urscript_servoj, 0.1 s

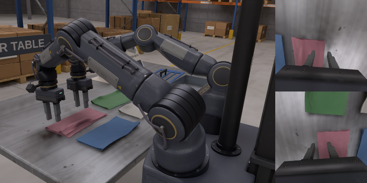R joints -11 74 12 42 -29 80 -68, 623 -42 38, -12 0 -99, -99 -6 12, 39. L joints -6 65 4 54 -23 73 -68, 612 127 38, -12 -1 -99, 99 7 -12, 39. Torso joints 540. Base. Camera -159 743 491, 50 -80 -33, -84 -54 5
servoj([-0.1910, 1.2893, 0.2071, 0.7247, -0.5109, 1.3881, -1.1785]) # right
rq_move(164) # right
servoj([-0.0993, 1.1337, 0.0740, 0.9376, -0.4081, 1.2691, -1.1863]) # left
rq_move(164) # left
set_torso([0.540])
set_base([0.000, 0.000, 0.0000])

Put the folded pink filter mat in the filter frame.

servoj([-0.1835, 1.3070, 0.2025, 0.7319, -0.5148, 1.3591, -1.1773]) # right
servoj([-0.0921, 1.1537, 0.0708, 0.9426, -0.4122, 1.2397, -1.1846]) # left
